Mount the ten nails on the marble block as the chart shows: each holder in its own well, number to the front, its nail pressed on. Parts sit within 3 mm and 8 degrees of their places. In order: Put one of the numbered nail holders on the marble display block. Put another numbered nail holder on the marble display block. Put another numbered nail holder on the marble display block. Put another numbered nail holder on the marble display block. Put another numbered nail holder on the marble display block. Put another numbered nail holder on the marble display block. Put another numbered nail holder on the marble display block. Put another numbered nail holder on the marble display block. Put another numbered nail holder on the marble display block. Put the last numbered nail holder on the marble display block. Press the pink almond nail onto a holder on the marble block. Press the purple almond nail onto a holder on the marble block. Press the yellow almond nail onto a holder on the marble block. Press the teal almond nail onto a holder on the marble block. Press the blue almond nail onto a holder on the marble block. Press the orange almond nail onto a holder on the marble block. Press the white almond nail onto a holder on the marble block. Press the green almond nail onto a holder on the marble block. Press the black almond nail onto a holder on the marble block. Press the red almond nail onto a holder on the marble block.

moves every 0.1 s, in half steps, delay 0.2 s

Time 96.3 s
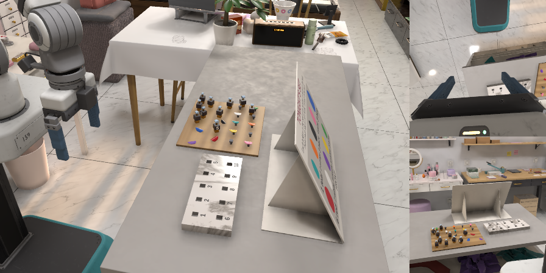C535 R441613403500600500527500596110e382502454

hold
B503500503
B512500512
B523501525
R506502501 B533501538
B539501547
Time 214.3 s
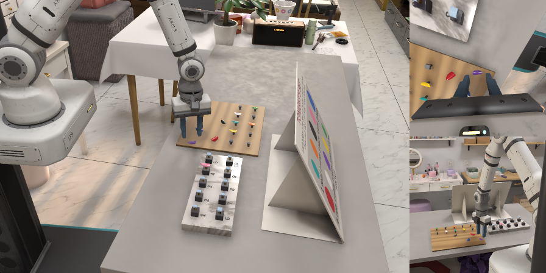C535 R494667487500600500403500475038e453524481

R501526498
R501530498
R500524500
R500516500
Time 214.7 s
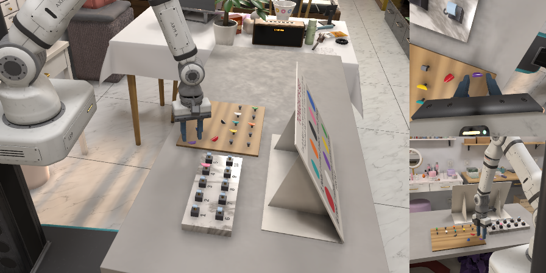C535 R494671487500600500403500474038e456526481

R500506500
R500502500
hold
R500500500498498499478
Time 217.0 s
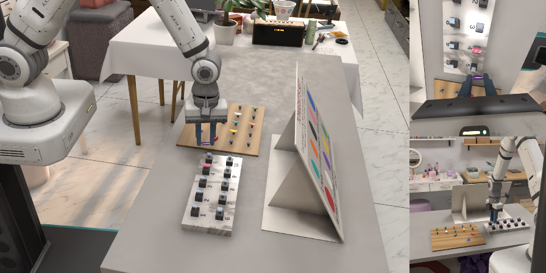C535 R506655458500600501400500494026e451522464

R536506411498520499500
R529508434498516499500
R517508462500510500500
R507508481
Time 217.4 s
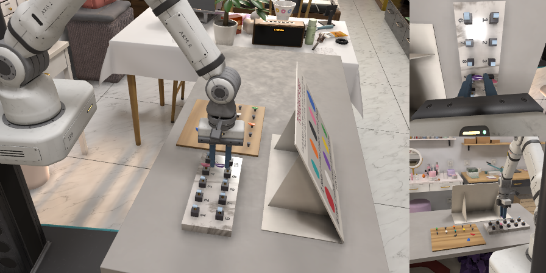C535 R515656436500600500401500511026e455528452

R501506494
hold
hold
hold
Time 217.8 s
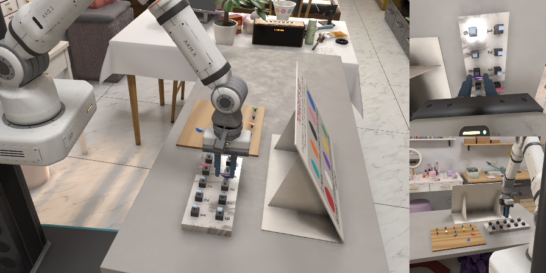C535 R517658430500600500401500515026e457531449

R500508500
R500516500
R500520500
R500518500
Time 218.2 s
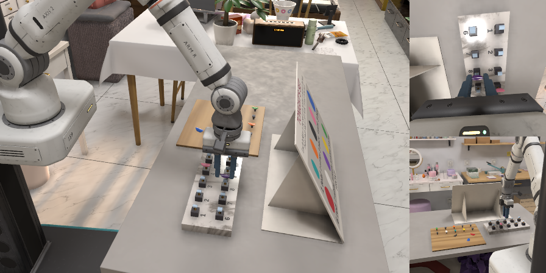C535 R517658430500600500401500515026e457531449

R499516502
R500516500
R500514500
R500520500
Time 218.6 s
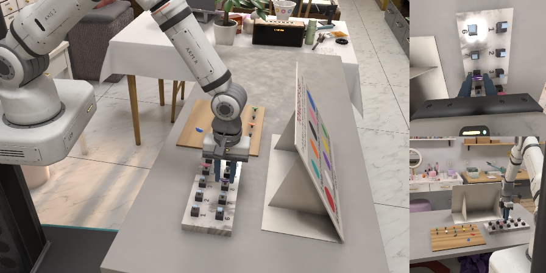C535 R518662431500600500401500515026e459533448

R500524500
R498526499
R500528500
hold
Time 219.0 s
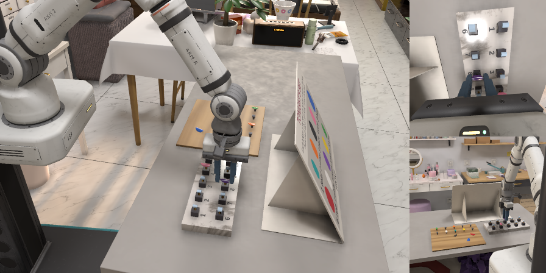C535 R518663431500600500401500515026e460534448

hold
hold
R497512501
R497502501499500502510
R498500499500500500509
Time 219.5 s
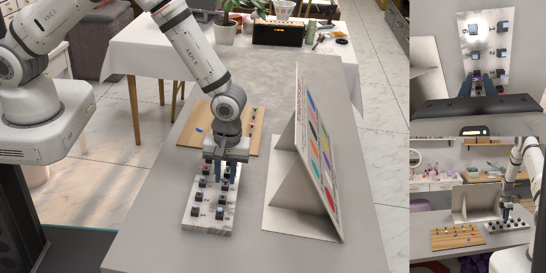C535 R518663431500600500401500515026e460534448

hold
R500500500
hold
hold
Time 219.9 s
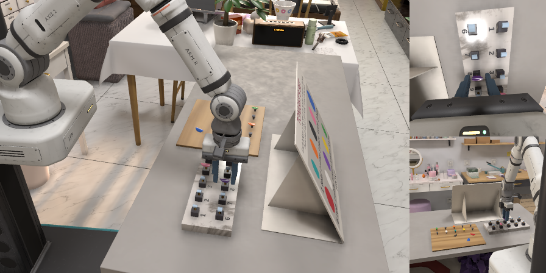C535 R517663430500600500401500515035e459534448

hold
R500490500
R501480507
R504468540
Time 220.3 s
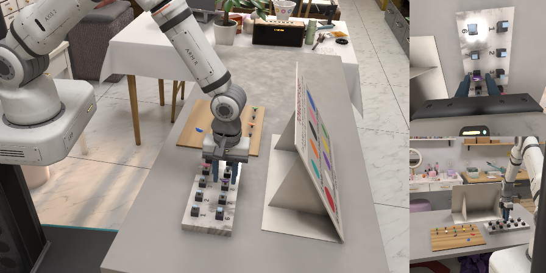C535 R518663431500600500401500515035e459534448

R511464577500500500503
R516472611499502502500
R519486628
R519496637500502500500
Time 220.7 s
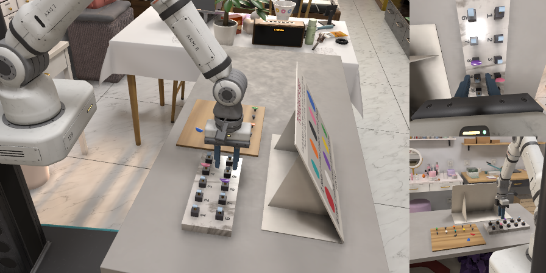C535 R519657441500600500401500515035e458530453

R519500637
R519500637503504499500
R519502635
R519508631
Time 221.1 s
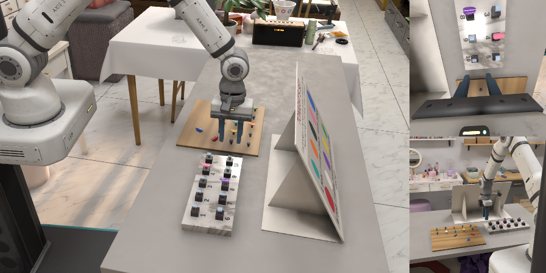C535 R523656465500600499401500517038e459529468

R515518622500502500500
R512530591
R508538560502502501500
R504532527
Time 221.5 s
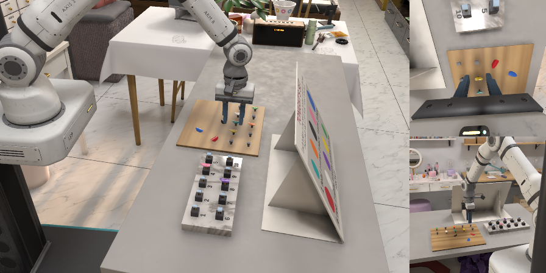C535 R526658492500600500402500519038e461533483

R502518510
R500508500
R500504500
hold
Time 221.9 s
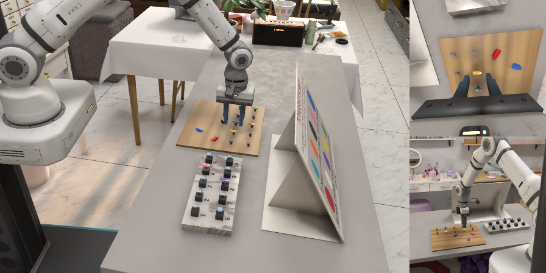C535 R527664500499600500402499520038e464538487

R500500500
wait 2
R500506500
R500516500500502500500
R500526500
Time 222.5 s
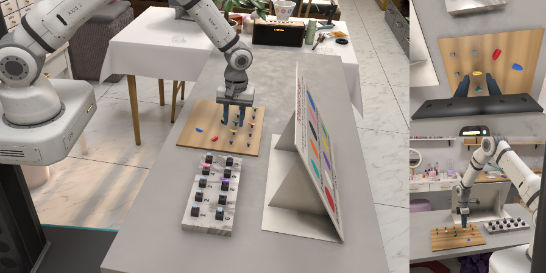C535 R527664500500600500402500520038e465538487

R500530500
R500524500
R500516500
hold
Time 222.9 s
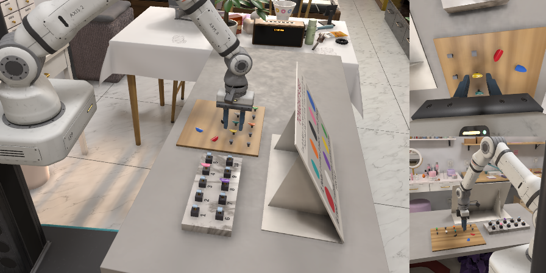C535 R527669500499600500402499520038e467541488

hold
hold
R500500500498500499477
hold
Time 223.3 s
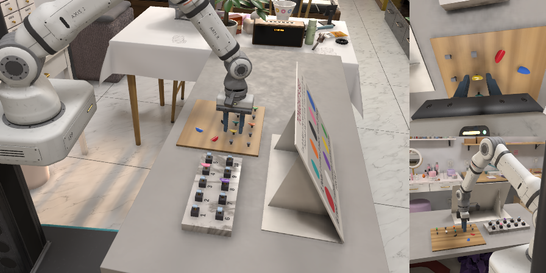C535 R528671500500600500402500520038e467542488

R500500500500500500500
hold
hold
hold
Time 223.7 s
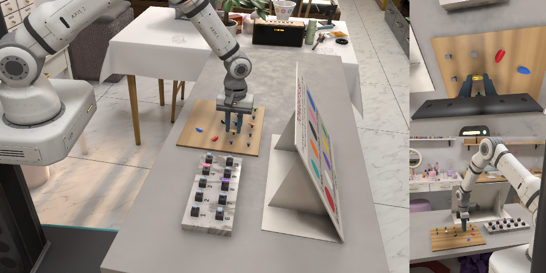C535 R528671500500600500402500520024e467542488

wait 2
R500490500
R499474497
R496446478
R493426452
R487434411500498500500
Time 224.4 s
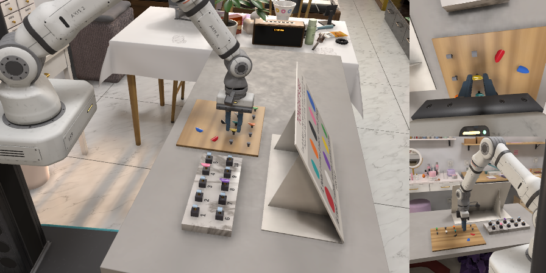C535 R528670500500600500402500520024e466541488

R483458377
R481482360500496500500
R480494358
R480500362499496502500
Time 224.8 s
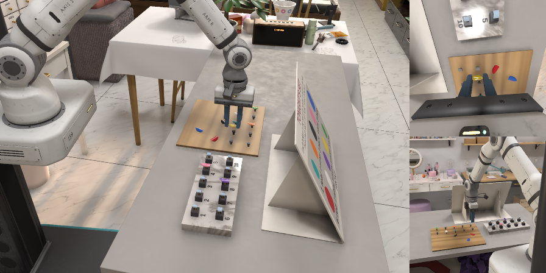C535 R525657484500600500402500519024e460531478

R481504369497496501500
R485506392
R488508420498498499500
R494508454
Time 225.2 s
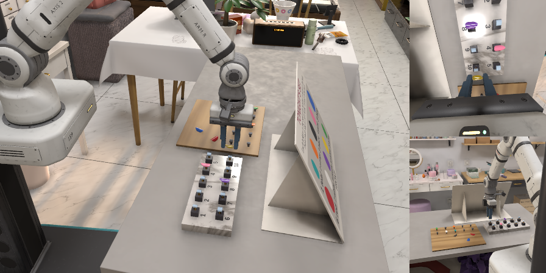C535 R522656459500600501401500517024e458529463

R497508479
R499506493
hold
hold
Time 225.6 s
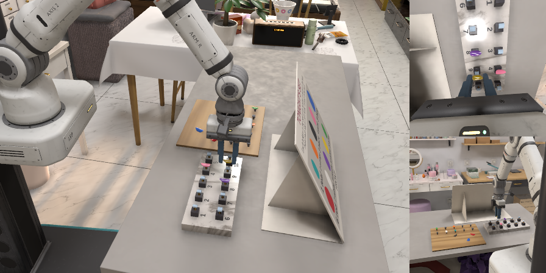C535 R520658444500600500401500516024e458530456

R500500500
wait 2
R500508500
R499514502
R500518500
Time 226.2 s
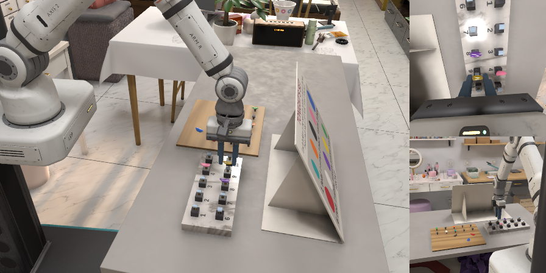C535 R520659444500600500401500516024e459530456

R500518500
R500518500
R500516500
R500514500
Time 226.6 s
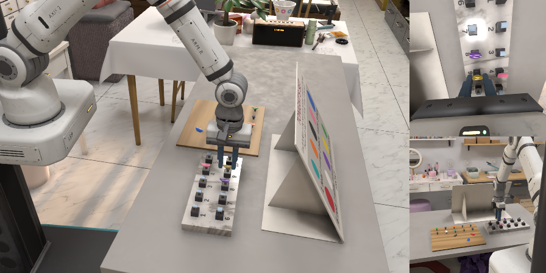C535 R520662444500600500401500516024e460532456

R498518499
R498524499
R498528499
hold
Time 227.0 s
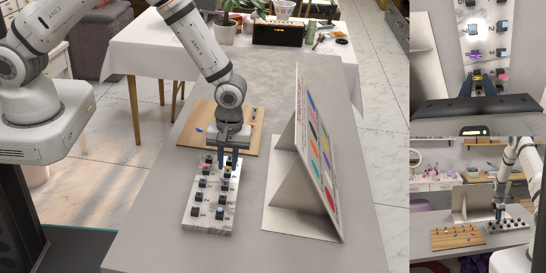C535 R520663444501600500401501516024e461533456

hold
hold
R497512501
R497502501501500503510
R500500500501500503509
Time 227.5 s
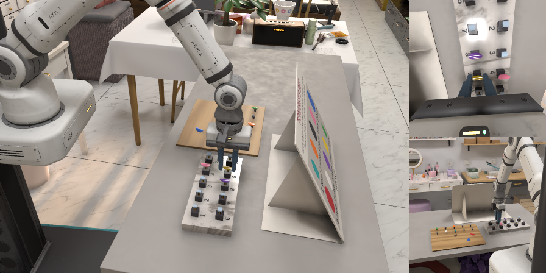C535 R520663444501600500401501516024e461533456

hold
hold
hold
hold
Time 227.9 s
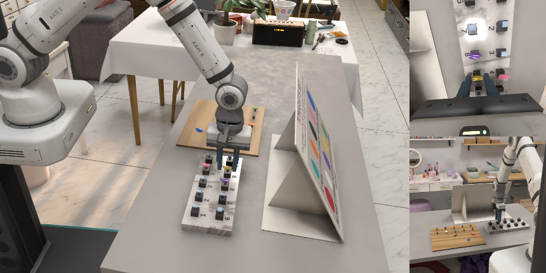C535 R520664444500600500401500516033e461533456

R499490502
R500478509
R505466538
R512464575
R516472611500502500500
